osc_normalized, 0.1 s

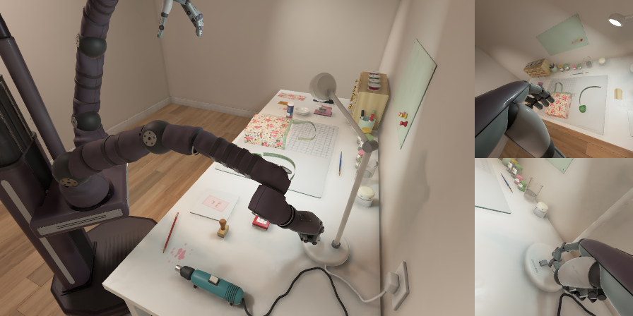R 702 -614 822, 13 -1 -99, 99 -11 13, 0, tips 35 89 105, 29 117 140, 5 31 68, -9 30 61, -21 31 56. L 487 -56 1344, 0 0 -100, -100 0 0, 114, tips 15 24 137, 21 -109 141, 4 -109 140, -13 -110 136, -28 -111 118. Camera 339 -1012 1476, 29 77 -56, 94 -35 0

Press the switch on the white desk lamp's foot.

[-0.005, -0.004, -0.014, 0.000, 0.000, 0.000, 1.00, 0.000, 0.000, 0.000, 0.000, 0.000, 0.000, 0.000, 0.000, 0.000, 0.000, 0.000, 0.000, 0.000, 0.000, 0.000, 0.000, 0.000, 0.000, 0.000, 0.000, 0.000, -1.00, 0.000, 0.000, 0.000, 0.000, 0.000, 0.000, 0.000, 0.000, 0.000, 0.000, 0.000, 0.000, 0.000, 0.000, 0.000]
